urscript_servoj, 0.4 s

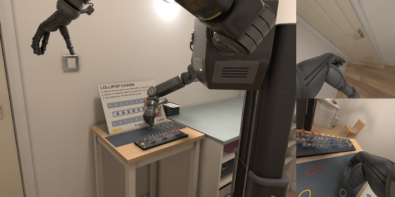R joints -18 59 -5 78 104 -67 -100, 299 -439 35, -7 2 -100, 28 96 0, 0, tips 14 36 92, 16 44 92, 5 38 53, -9 36 47, -18 35 43. L joints 124 28 -112 98 83 -67 72, 569 70 461, 0 0 -100, -100 0 0, 81, tips 13 10 103, 18 -89 104, 3 -89 105, -11 -90 102, -24 -88 86. Torso joints 859. Base. Camera 238 682 466, 7 -97 -23, -100 -8 1
servoj([-0.3106, 1.0312, -0.0800, 1.3593, 1.8175, -1.1723, -1.7404]) # right
rq_move(255) # right
set_thumb([0.014, 0.036, 0.092]) # right
set_index([0.016, 0.044, 0.092]) # right
set_middle([0.005, 0.038, 0.053]) # right
set_ring([-0.009, 0.036, 0.047]) # right
set_little([-0.018, 0.035, 0.043]) # right
servoj([2.1562, 0.4870, -1.9560, 1.7166, 1.4496, -1.1716, 1.2644]) # left
rq_move(0) # left
set_thumb([0.013, 0.010, 0.103]) # left
set_index([0.018, -0.089, 0.104]) # left
set_middle([0.003, -0.089, 0.105]) # left
set_ring([-0.011, -0.090, 0.102]) # left
set_little([-0.024, -0.088, 0.086]) # left
set_torso([0.859])
set_base([0.000, 0.000, 0.0000])

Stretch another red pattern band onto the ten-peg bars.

servoj([-0.4347, 1.0530, 0.0001, 1.4540, 1.8375, -1.0790, -1.6361]) # right
set_thumb([0.016, 0.044, 0.087]) # right
set_index([0.018, 0.036, 0.088]) # right
set_little([-0.018, 0.034, 0.043]) # right
servoj([2.1567, 0.4877, -1.9560, 1.7179, 1.4494, -1.1718, 1.2651]) # left
set_base([0.000, 0.000, -0.0003])
